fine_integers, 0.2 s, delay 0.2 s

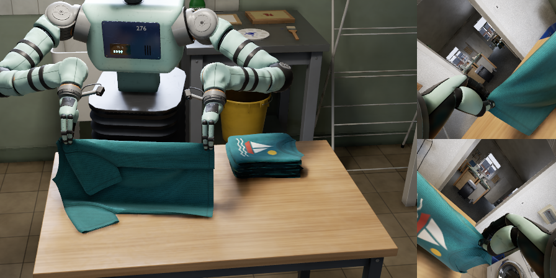R 565 -98 180, 29 0 -96, 96 0 29, 0, tips 14 37 102, 17 50 105, 6 49 106. L 565 275 179, 29 0 -96, -96 0 -29, 0, tips 14 -36 103, 17 -49 105, 4 -47 104. Base. Camera 2002 331 941, -89 -3 -46, -5 100 2
56457,-9811,18045,20591,20678,3071,18,1421,3684,10198,1748,4980,10508,608,4944,10552,56467,27476,17941,-20685,20588,-2996,0,1420,-3578,10269,1727,-4865,10527,417,-4700,10435,0,0,0

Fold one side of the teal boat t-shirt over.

53348,-9867,15072,20688,20778,2917,0,1835,6582,8379,1640,2496,9193,452,3606,9864,53448,27454,14970,-20784,20700,-2771,0,1773,-6730,8266,1634,-2363,9135,405,-3600,9810,0,0,0
